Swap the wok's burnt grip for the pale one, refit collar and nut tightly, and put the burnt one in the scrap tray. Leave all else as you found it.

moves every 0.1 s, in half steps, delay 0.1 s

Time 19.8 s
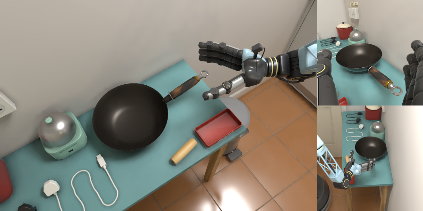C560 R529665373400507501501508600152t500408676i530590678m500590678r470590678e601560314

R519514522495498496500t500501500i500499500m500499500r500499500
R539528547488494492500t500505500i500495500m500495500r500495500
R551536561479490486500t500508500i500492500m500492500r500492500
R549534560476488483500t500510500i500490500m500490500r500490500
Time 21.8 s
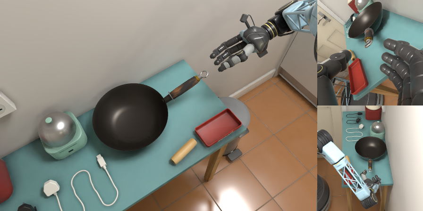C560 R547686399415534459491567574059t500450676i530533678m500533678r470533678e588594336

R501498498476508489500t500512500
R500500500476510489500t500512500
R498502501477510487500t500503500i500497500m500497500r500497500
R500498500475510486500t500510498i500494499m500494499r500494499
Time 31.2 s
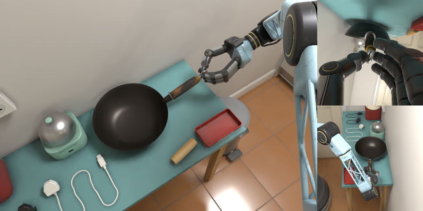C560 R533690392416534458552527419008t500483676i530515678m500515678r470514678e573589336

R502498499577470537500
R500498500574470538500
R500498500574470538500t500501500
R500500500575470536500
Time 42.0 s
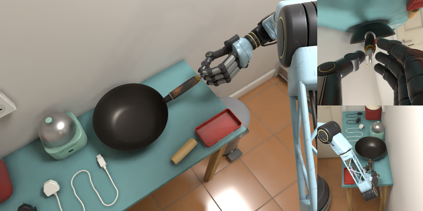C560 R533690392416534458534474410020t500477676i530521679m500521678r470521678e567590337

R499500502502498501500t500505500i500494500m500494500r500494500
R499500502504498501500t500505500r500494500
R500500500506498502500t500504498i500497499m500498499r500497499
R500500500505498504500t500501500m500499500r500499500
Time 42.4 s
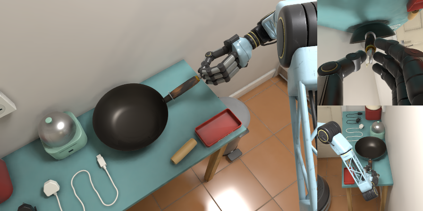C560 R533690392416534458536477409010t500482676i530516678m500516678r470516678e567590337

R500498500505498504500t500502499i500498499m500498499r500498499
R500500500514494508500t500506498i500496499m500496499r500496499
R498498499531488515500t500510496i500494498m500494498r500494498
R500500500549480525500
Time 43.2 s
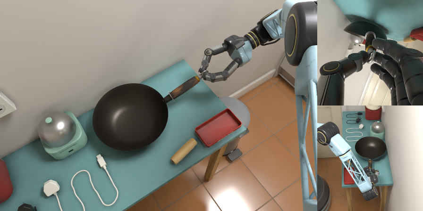C560 R532690392416534458554543427006t500484676i530513678m500514678r470513678e573590336

R500500500574470538500
R501500498572470538500t500498500
R500498500573470536500
R500500500575470536500e522496496
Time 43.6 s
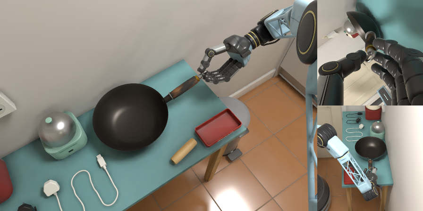C560 R533690392416534457547584474012t500480677i530514678m500516679r470514678e579589336

R500498500574470538500t500501499
R501500498574470538500t500502499m500499499
R502500499576470539500t500503499
R502500499576470539500m500498499
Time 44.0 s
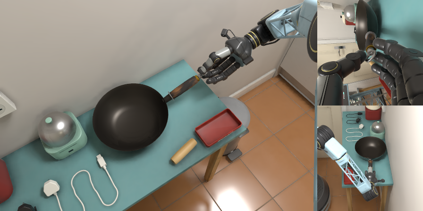C560 R533690392416534458526594524012t500480677i530514678m500516679r470514678e583589335

R502500501576470539500t500504499
R502500501576468539500m500497499e526504495
R502498501579468537500t500504499
R502500501578468539500
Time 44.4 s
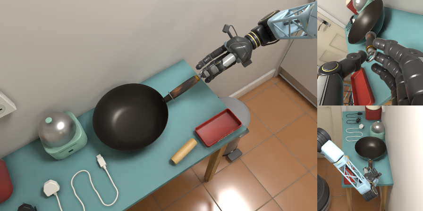C560 R533690392416534458491568573011t500482676i530514678m500517679r470514678e590590334

R502498501576470539500m500496499
R500500500576470539500
R500498500576468539500
R502500501578468539500m500496498
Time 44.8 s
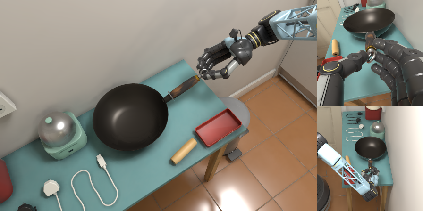C560 R533690392416534458457505590007t500484676i530514678m500515678r470514678e599592332

R502500501576470539500t500500499i500501500r500501500
R502498501551480525500t500496500i500504500m500501499r500504500
R499498502517494507500t500491500i500508500m500506499r500508500
R498498499484506491500t500486500i500510500m500511499r500510500e484494504
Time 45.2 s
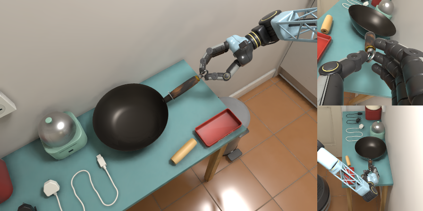C560 R533690392416534458447466578011t500481676i530517678m500516677r470517678e604594331

R499500498462514481500t500485499i500512500m500515500r500512500
R500500500443522473500t500489500i500510500m500512501r500510500
R500500500431530465500t500494500
R500500500424532461500
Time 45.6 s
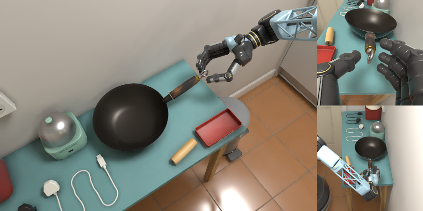C560 R533690392416534458457506590038t500468675i530529678m500530678r470529678e599592332

R498500499422532461500
R498502499424530461500
R501500498423530463500
R500498500423532463500e461492505
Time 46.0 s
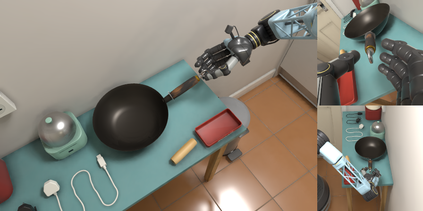C560 R533690392416534458487563577040t500467676i530530678m500530678r470530678e592591334

R500500500424532461500
R498500499426530462500
R498500499426530462500
R500500500424530461500
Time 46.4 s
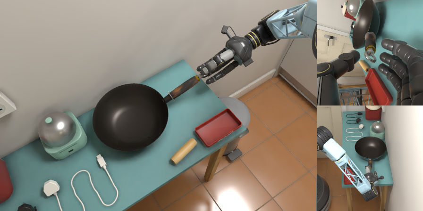C560 R533690392416534458522592531040t500467676i530530678m500530678r470530678e584589335

R500500500424532461500
R500500500424532461500
R500498500423532463500
R498500499425530464500t500503500i500497500m500498500r500497500
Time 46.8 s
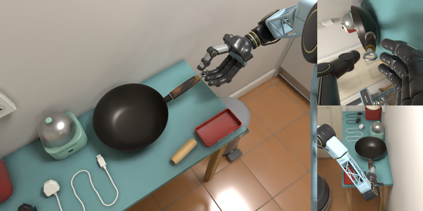C560 R533690392416534458548583472040t500467676i530530678m500530678r470530678e579589336

R499502498425530464500t500506500i500494500m500494500r500495500e468502503
R501500498428530462500t500509500i500495500m500491500
R498500499428530462500t500504500i500495500m500496500r500495500
R500500500427530464500t500504500i500495500m500496500r500495500
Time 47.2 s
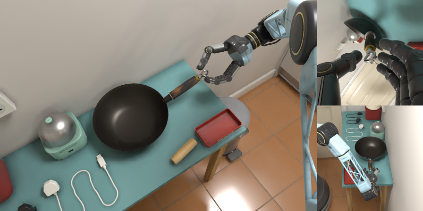C560 R533690392416535458554547430028t500473676i530525678m500524678r470526678e574589336

R500500500427528464500t500504500m500497500r500495500
R500500500427528464500t500505499i500499500r500498500
R500500500431528465500t500500501i500499500m500500501e472506502
R500500500453520476500t500501500m500500501r500499500
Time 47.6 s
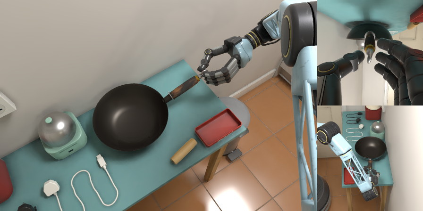C560 R533690392416534458539484409021t500477675i530522678m500521678r470522678e568590337

R500500500t500507498i500496499m500496499r500495499
Rt500501500i500499500m500498500r500499500
hold
Rt500499501i500500501m500499500r500500501
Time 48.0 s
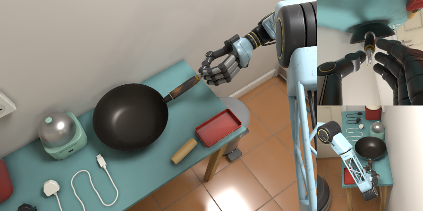C560 R533690392416534458535475410018t500479675i530520678m500520678r470520678e567591337

R500500500502498501500t500503501i500496501m500496500r500496501
R499500502504496501500m500495500r500495500
R499500502505496504500t500504500i500495500
R499500502507496504500t500504499i500497499m500497500r500497499
R500500500518494509500t500501500m500499500
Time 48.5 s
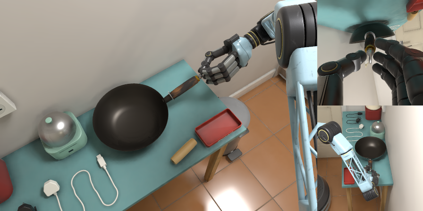C560 R533690392416534457537478410010t500482676i530516679m500516678r470516678e567591337

R500498500535488516500t500501500m500499500r500499500
R501498498552480528500
R500498500565472534500
R502500501571470535500
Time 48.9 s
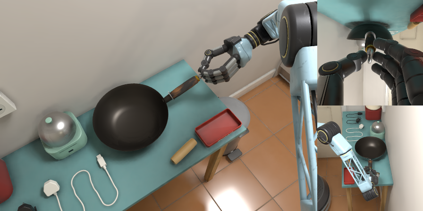C560 R533690392416534458548510413008t500483676i530515678m500515678r470515678e571590337

R500498500573470536500
R500498500574470538500e521496498
R500498500574470538500
R500498500572470538500t500501500
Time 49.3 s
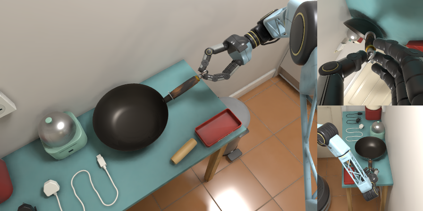C560 R533690392416534457554563445009t500483676i530515678m500515679r470515678e576590336

R502498499572470538500m500499499
R500500500574470538500
R500498500574470538500m500498499
R501498498574470538500e524498495
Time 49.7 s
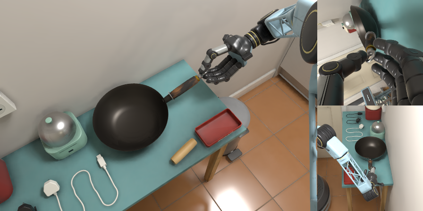C560 R533690392416534457538592498009t500483676i530515678m500516678r470514678e582590335

R502500499576470539500
R502500501576470539500m500497499
R502500501576470539500t500502499
R500500500576468539500m500497499
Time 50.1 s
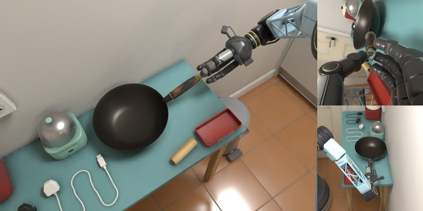C560 R533690392416534458507584553009t500483676i530515678m500516678r470514678e588590334

R502500501576468539500m500497499
R502500501576468539500
R502498501578470539500m500497499e531504494
R502500501578470539500
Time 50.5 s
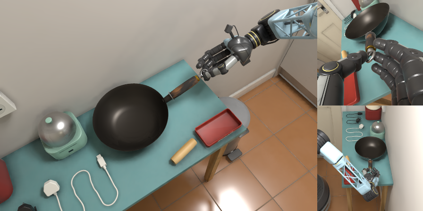C560 R533690392416534457472541587008t500483676i530515678m500515678r470514678e595591333

R501500498576468539500m500497499
R502500501576468539500
R500500500572470538500t500499500i500502500m500498499r500502500
R502498501545482524500t500495500i500505500m500503499r500505500
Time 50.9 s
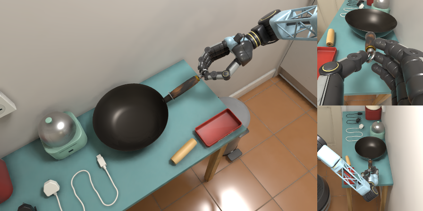C560 R533690392416534457451487586008t500483676i530515678m500515678r470514678e600593332

R499498502509496505500t500490500i500508500m500508499r500509500
R498498501479510488500t500486500i500511501m500513500r500511500
R498500499458518479500t500486500i500512500m500515500r500512500
R500500500442524471500t500491500i500509500m500510501
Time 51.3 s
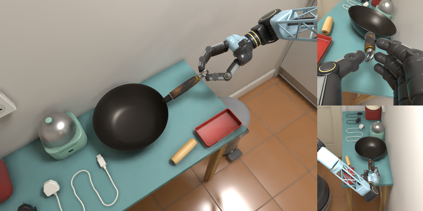C560 R533690392416534457448473581022t500476676i530522678m500521677r470522678e602594332

R500500500429528465500
R498500499424532461500t500499500
R501500498422532461500e458488507
R501500498424530461500
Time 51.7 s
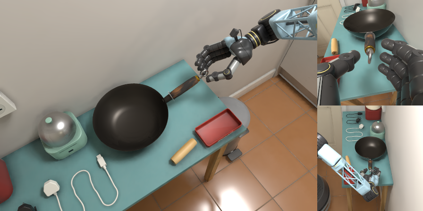C560 R533690392416534458469533589040t500467676i530531678m500531678r470530678e594591333

R498500499424530461500
R500500500424530461500
R500500500424532461500
R498500499426532462500
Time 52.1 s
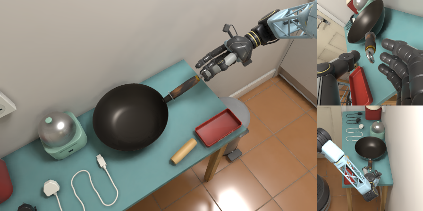C560 R533690392416534457498576565040t500467676i530531678m500531678r470530678e589590334

R498500499426530462500
R500498500424530461500
R500500500424532461500
R501500498426532462500e465498505
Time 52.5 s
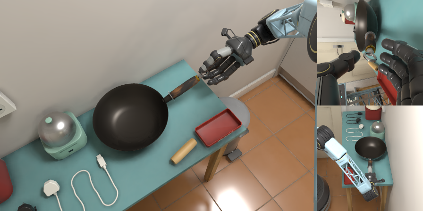C560 R533690392416534457536593505040t500467676i530531678m500531678r470530678e581589335

R500500500426530462500
R498500499424530461500t500504500i500497500m500496500r500496500
R500500500424530461500t500507500i500493500m500493500r500495500
R500500500426532462500t500505500i500490500m500494500r500495500
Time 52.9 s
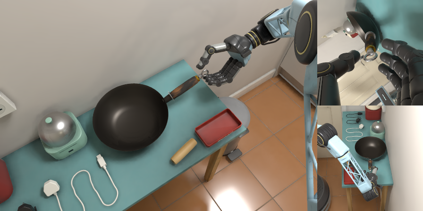C560 R533690392416534457554567449037t500469676i530530678m500529678r470529678e575590336

R498500499425530464500t500505500i500495500m500495500r500495500
R498500499427530464500t500505500i500495500m500495500r500495500
R500502500428530462500t500501500i500499500m500499500r500499500e472506504
R501500498428530462500t500507498i500496499m500496499r500497499
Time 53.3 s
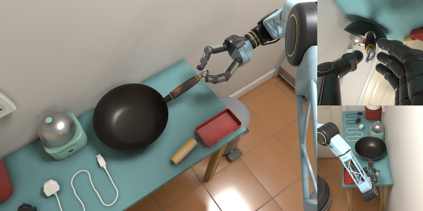C560 R533690392416534458549515414024t500475676i530522678m500523678r470523678e570590337

R499500498437526467500t500502500i500499500m500498500r500498500
R500500500462516481500t500504499i500498500
R500500500487504494500t500498501i500501501m500501501r500501501
Rt500500501i500500501m500499500r500499500
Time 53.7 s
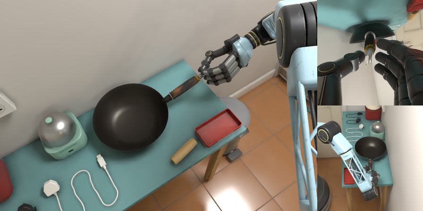C560 R533690392416535458535474410019t500478675i530520678m500521678r470521678e567591337

Rm500499500
Rt500501501i500497500m500497500r500497500
R500500500502500501500t500505500i500494500m500495500r500495500
R499500502504498501500t500505500m500495500r500495500
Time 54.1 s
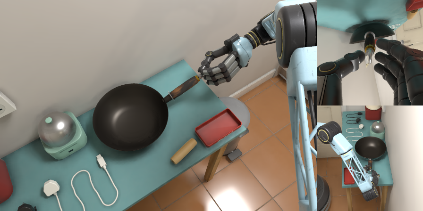C560 R533690392416534457535475410018t500478676i530519679m500519678r470520678e567591337

R499500502505498504500t500502500i500498500m500499500r500499500
R500500500505498504500t500507498i500496499m500496499r500496499
R501500498505498504500t500502500i500499500m500498500r500498500
R500498500509496505500t500504498i500497499m500497499r500498499
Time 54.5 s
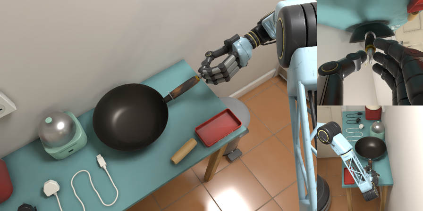C560 R533690392416534458537479410007t500484675i530514678m500515678r470515678e567591337

R500500500522490511500t500499501i500501500m500500501r500500501
R500500500538484519500r500499500
R500498500556478529500t500499501i500501500m500501500e513496498
R500498500567472534500r500499500
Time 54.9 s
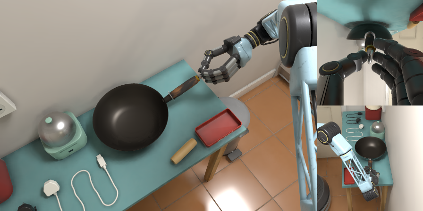C560 R533690392416534457548508413008t500483676i530515678m500515678r470515678e569591337

R500498500572470538500
R500498500574470538500
R502498501574470538500m500499500
R500498500573470536500
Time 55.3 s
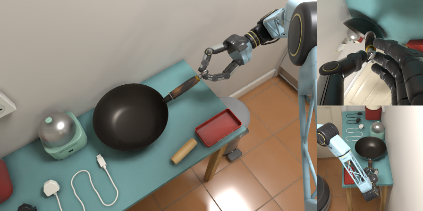C560 R533690392416534457554562443009t500483676i530515678m500516678r470514678e575590336

R502498501572470538500m500498500
R502498499574470538500e524496497
R502500499574470538500
R500498500576470539500
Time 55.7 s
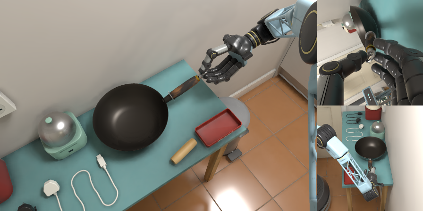C560 R533689392416534457540592496009t500483676i530515678m500516679r470514678e580589335

R500500500576470539500t500501499m500497499
R502500501576470539500
R501500498576468539500
R502500499576468539500m500497499e530504496
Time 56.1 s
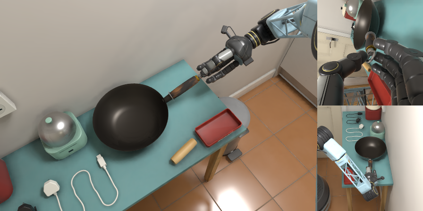C560 R533690392416534458513588546009t500483676i530515678m500515678r470514678e585590335

R502498501576468539500m500497499
R502498501576470539500
R502500501576470539500t500502500m500496499
R501500498576468539500
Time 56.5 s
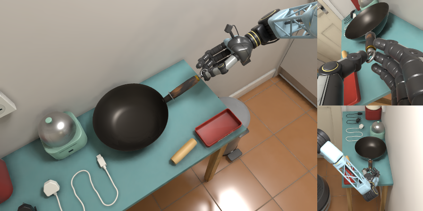C560 R533690392416534458477549584009t500483676i530515678m500515679r470514678e592590334

R500500500576468539500e528510496
R502500501576468541500
R502500501578468541500
R502498501563474533500t500498500i500503500m500500499r500503500
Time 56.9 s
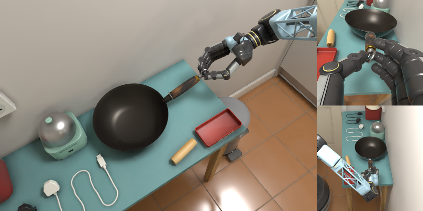C560 R533690392416534457449481584007t500484676i530515678m500514678r470514678e601594332

R500498500529488515500t500493499i500506500m500504498r500507500
R500498500493504496500t500488499i500509500m500509498r500510500
R500498500468514482500t500486499i500511500m500514499r500511500
R500500500450520473500t500488500i500511500m500514501r500511500
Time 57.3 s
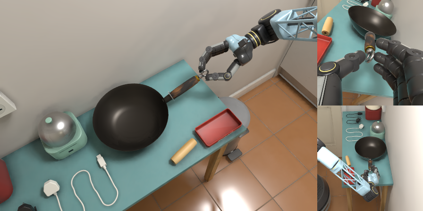C560 R533689392416534458448473581019t500477675i530521678m500519677r470521678e602594332

R498500499435526466500
R498500499426532462500m500504501
R500500500424532461500
R500500500424532461500e460492509
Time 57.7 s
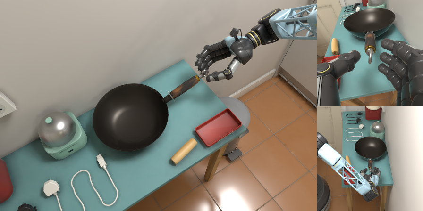C560 R533689392416535458465526590039t500467675i530530678m500530678r470530678e597592333

R500502500424530461500
R498500499424530461500
R498500499424532461500
R500500500426532462500
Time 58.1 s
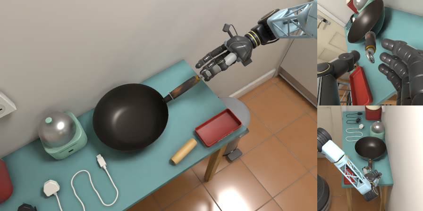C560 R533690392416534457503581559040t500467675i530530678m500531678r470531678e588590335

R501498498426530462500
R500500500426530462500
R498500499424532461500
R498500499424532461500e465500505
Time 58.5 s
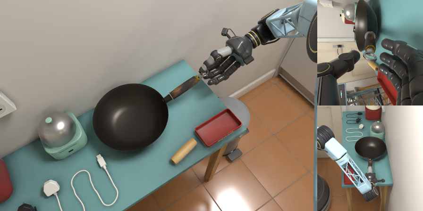C560 R533690392416534457536593505040t500467675i530530678m500531678r470531678e582590335

R500500500426530462500
R500500500426530462500t500501500i500498500m500499500r500498500
R501498498426532462500t500505500i500495500m500495500r500495500
R499500498424532461500t500508500m500492500
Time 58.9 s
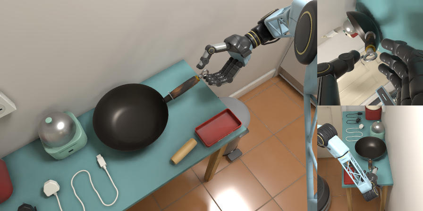C560 R533689392416535458554568449038t500468675i530529678m500529678r470529678e575589336

R498500499426530462500t500509500i500495500m500496500r500495500
R500502500427530464500t500504500i500495500m500496500r500495500e470506504
R500500500427530464500t500504500i500495500m500496500r500495500
R500500500428530462500i500498500m500498500r500498500
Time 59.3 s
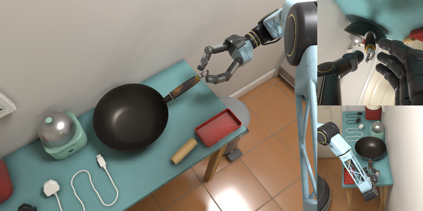C560 R533690392416534458549515414025t500475675i530523678m500523678r470523678e570590337

R500500500430528463500t500499500m500501500
R500500500449520475500t500501500i500499500m500498500r500499500
R498500499476510489500t500506498i500496499m500497499r500496499
Rt500499500i500499500m500500501r500499500
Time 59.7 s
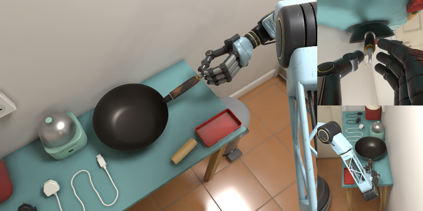C560 R533690392416534458535475410021t500477675i530521678m500521678r470521678e567591337

Rt500499500m500501500
Rt500497501
R500500500502498501500t500502501i500497500m500497500r500497500
R500500500503498503500t500503501i500496500m500495500r500495500
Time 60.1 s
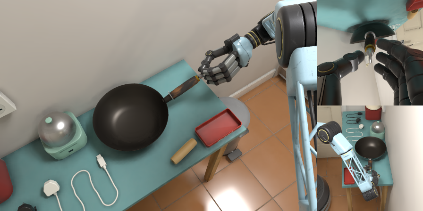C560 R533690392416534458535475410022t500476675i530520678m500522678r470521678e567591337

R500500500505498504500t500504500i500495500
R500500500507498504500t500505500i500496500m500495500r500496500
R500498500508498502500t500501500i500501500m500499500r500499500
R500500500508498502500t500504499i500499500m500498500r500498500
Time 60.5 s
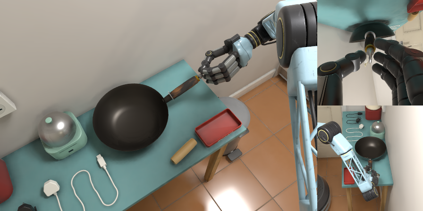C560 R533689392416534458537480409012t500481676i530516678m500516678r470515678e567591337

R500500500513494506500t500501500i500498500
R500500500523490513500t500504500i500495500m500495500r500495500
R500498500541482522500t500504500r500495500
R500498500561474532500i500495500m500495500r500495500e515498498
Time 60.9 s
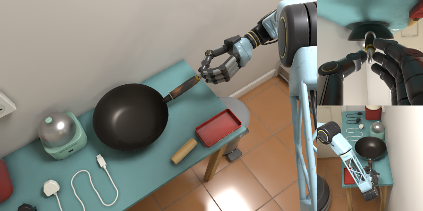C560 R533690392416534458543494410008t500483676i530513678m500514678r470513678e568591337

R501498502573470536500t500504500i500495500m500495500r500495500
R499498502575470536500t500501500i500495500m500495500r500496500
R500496500574470538500i500500499m500499500r500500499
R501498498574470538500t500503498i500500499m500498498r500500499
